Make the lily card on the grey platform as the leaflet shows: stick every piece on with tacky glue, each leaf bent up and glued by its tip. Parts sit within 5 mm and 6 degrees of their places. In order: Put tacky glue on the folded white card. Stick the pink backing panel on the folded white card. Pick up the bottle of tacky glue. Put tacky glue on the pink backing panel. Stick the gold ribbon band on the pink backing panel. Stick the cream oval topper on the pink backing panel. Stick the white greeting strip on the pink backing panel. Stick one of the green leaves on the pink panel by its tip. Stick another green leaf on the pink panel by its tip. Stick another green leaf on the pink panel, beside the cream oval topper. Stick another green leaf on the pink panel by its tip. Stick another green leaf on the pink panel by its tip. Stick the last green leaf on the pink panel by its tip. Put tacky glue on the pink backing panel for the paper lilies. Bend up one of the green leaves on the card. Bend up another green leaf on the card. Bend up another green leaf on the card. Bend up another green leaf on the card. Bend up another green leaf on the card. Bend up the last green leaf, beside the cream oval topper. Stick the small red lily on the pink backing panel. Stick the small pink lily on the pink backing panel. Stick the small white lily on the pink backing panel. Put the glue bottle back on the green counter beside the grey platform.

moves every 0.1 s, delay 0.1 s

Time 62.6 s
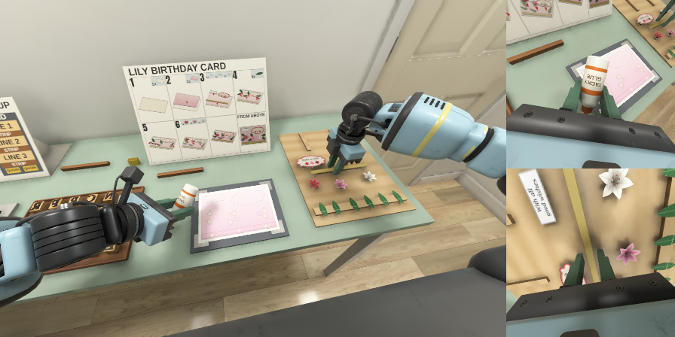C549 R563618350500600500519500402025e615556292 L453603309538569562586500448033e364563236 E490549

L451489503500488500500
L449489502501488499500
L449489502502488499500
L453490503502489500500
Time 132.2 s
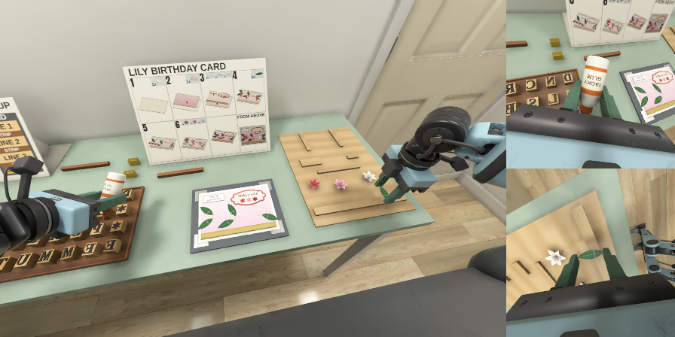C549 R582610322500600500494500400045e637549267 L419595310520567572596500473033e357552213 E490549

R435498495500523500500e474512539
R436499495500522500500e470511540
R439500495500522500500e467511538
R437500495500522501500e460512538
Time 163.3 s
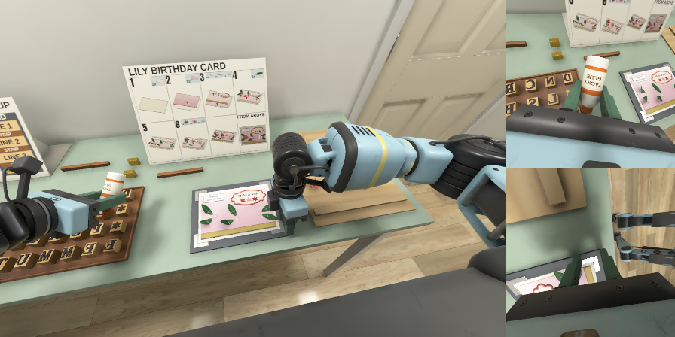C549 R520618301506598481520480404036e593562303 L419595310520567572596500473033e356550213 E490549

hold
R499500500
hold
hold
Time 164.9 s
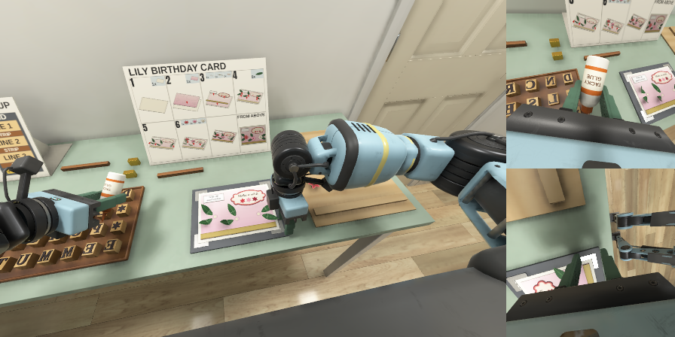C549 R519616301506598481520480404036e593560303 L419595310520567572596500473033e356550213 E490549

R498503501
R496500502
R496497501
R496494501
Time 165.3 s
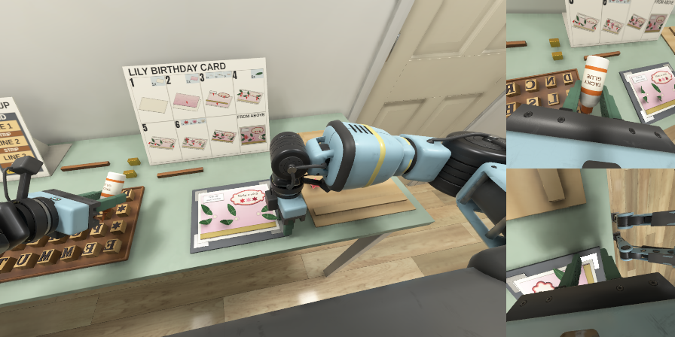C549 R518617301507598480520479404036e592561304 L419595310520567572596500473033e356550213 E490549

R496492501
R495493501
R494494501
R493494502
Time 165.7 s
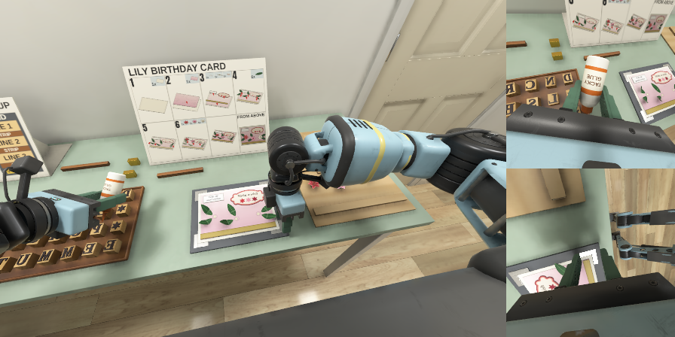C549 R517613301507598481520480404036e590559305 L419595310520567572596500473033e356550213 E490549

R491495502
R489496502
R488498503
R489499503
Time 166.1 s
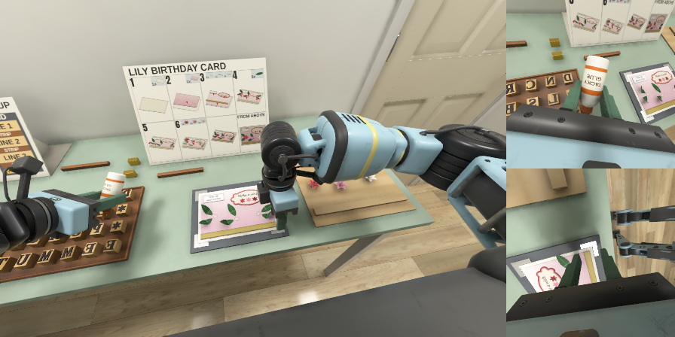C549 R513612303506598481520480404036e586559306 L419595310520567572596500473033e357550213 E490549

R494499502
R498499501
hold
hold
R500496501501499500500
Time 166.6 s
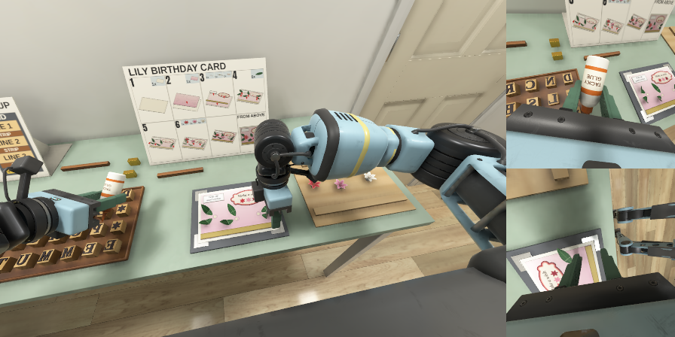C549 R511611303506598481520480404036e585559306 L419595310520567572596500473033e356550213 E490549

R502492504503497501500
R509493513507489503500
R516499523511480505500
R519509526509475504500
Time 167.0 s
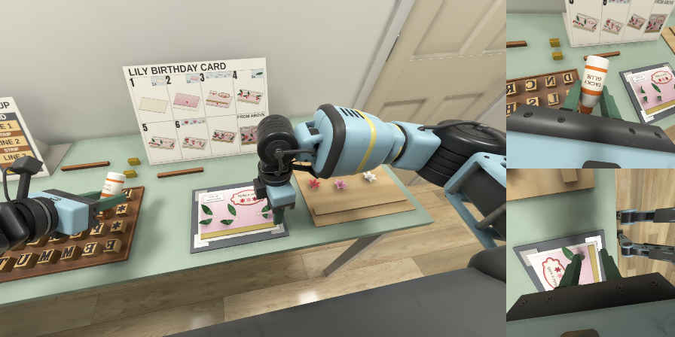C549 R514609307505599489532488406036e590556306 L419595310520567572596500473033e357550213 E490549

R518516523505476501500
R511516515502485500500
R505513506501494500500
R501507501
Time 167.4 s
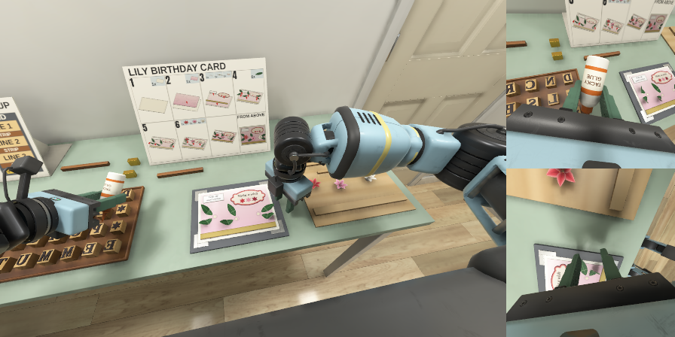C549 R520615315504600497557495418036e594558304 L419595310520567572596500473033e356550213 E490549

R500502500
R500500500500500500500
hold
hold
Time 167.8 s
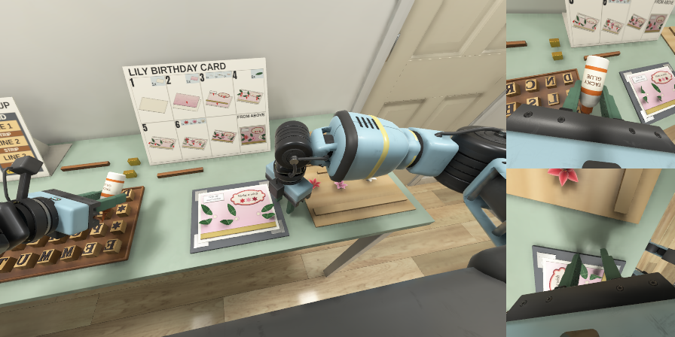C549 R520616316504600498558496419036e594558304 L419595310520567572596500473033e356550213 E490549

hold
hold
R500502500
R499505499500501500500
R499507499
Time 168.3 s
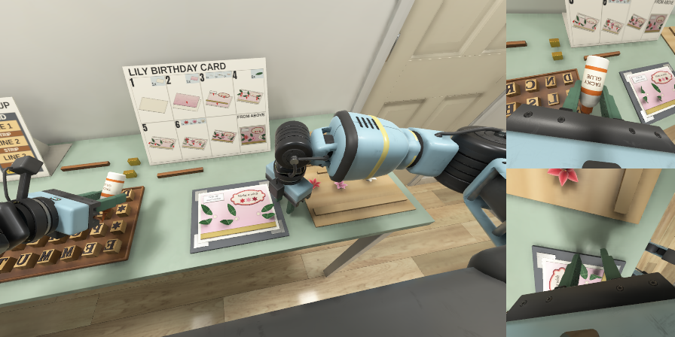C549 R520617316504600498558496419036e594559303 L419595310520567572596500473033e356550213 E490549

R499506499500501500500
hold
R500501500
hold
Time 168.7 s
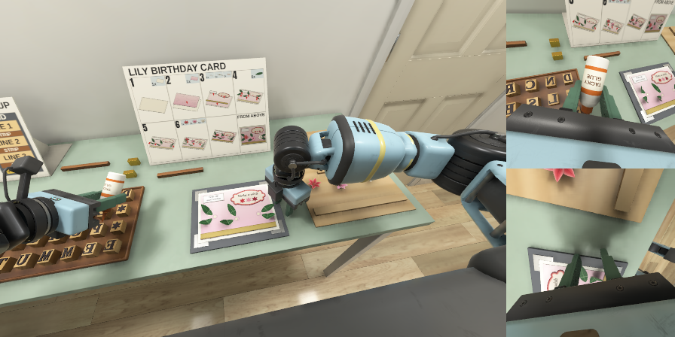C549 R520619315504600497557496418036e593560303 L419595310520567572596500473033e356550213 E490549

hold
R498500499
R496500497
hold
R499500499
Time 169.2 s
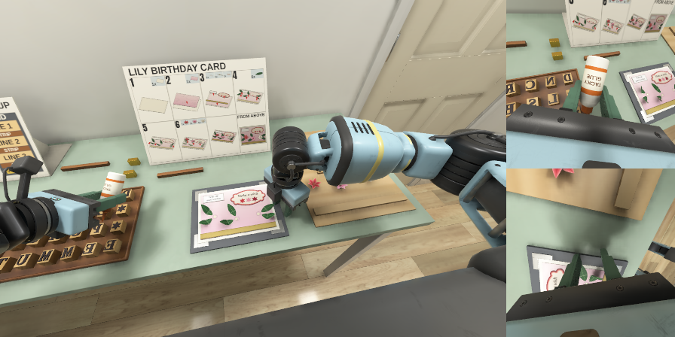C549 R519619315504600498557495418036e593560304 L419595310520567572596500473033e356550213 E490549

hold
hold
R499499499
R498497499
R498495499
